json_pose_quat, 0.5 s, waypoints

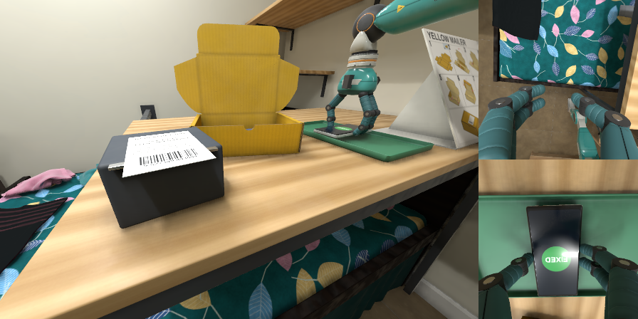R 477 -522 869, -1 0 -100, -100 0 1, 68, tips 0 -46 145, 12 40 146, -12 39 146. L 437 320 984, 18 0 -98, 1 -100 0, 39, tips 0 29 145, 12 -28 146, -12 -28 146. Base. Head -26 24. Camera 184 -41 979, 82 -40 -41, -44 -90 0
{"right": {"position": [0.477, -0.522, 0.869], "rotation": [0.003, 0.709, -0.706, -0.001], "gripper": 0.068, "thumb": [0.000, -0.046, 0.145], "index": [0.012, 0.040, 0.146], "middle": [-0.012, 0.039, 0.146]}, "left": {"position": [0.437, 0.320, 0.984], "rotation": [0.001, 0.996, 0.004, 0.092], "gripper": 0.039, "thumb": [0.000, 0.029, 0.145], "index": [0.012, -0.028, 0.146], "middle": [-0.012, -0.028, 0.146]}, "base": [0.000, 0.000, 0.000], "head": [-0.453, 0.420]}

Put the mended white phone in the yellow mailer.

{"right": {"position": [0.476, -0.522, 0.908], "rotation": [0.003, 0.708, -0.706, 0.000], "gripper": 0.054, "thumb": [0.000, -0.027, 0.143], "index": [0.012, 0.024, 0.144], "middle": [-0.012, 0.024, 0.144]}, "left": {"position": [0.437, 0.321, 0.984], "gripper": 0.040}, "head": [-0.454, 0.422]}
